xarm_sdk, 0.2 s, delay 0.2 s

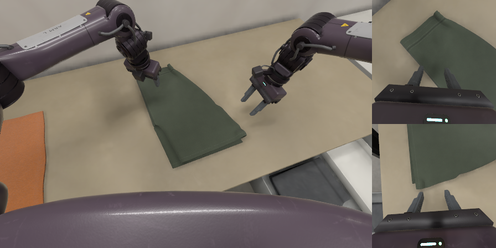R 498 -228 305, -12 34 -93, 94 35 0, 53. L 611 139 311, 25 -5 -97, -36 -93 -4, 53. Base. Head 0 60. Camera 124 -1 829, 49 0 -87, 0 -100 0
right.set_servo_cartesian([498.3, -228.2, 304.6, 179.8, -21.1, 110.5])
right.set_gripper_position(413)
left.set_servo_cartesian([611.3, 139.1, 310.8, -177.4, -14.4, -22.0])
left.set_gripper_position(411)
base.move(0.0, 0.0, 0.0)
head.move(0.0, 60.1)

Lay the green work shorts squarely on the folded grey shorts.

right.set_servo_cartesian([517.8, -194.0, 294.8, 179.7, -16.9, 110.7])
right.set_gripper_position(505)
left.set_servo_cartesian([583.1, 128.0, 300.1, -176.1, -7.7, -34.6])
left.set_gripper_position(504)
base.move(0.0, 0.2, 0.0)
head.move(-0.1, 60.2)
